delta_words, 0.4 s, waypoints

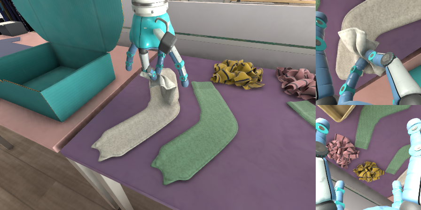R 469 -84 159, 0 100 0, -93 0 37, 126, tips 0 -73 123, 72 0 123, 0 72 123, -72 0 123. L -8 163 290, 4 100 9, -47 9 -88, 1, tips 0 3 123, 75 0 122, 0 -11 123, -75 0 122. Base. Head 22 42. Camera 1090, 0 67 74, 100 0 0

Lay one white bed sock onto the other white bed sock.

R right 0m500500500r500500500 L left 58 down 74 near 50 tipnear 4 tipleft 2 close 1t500475480i500500500m500533474r500500500
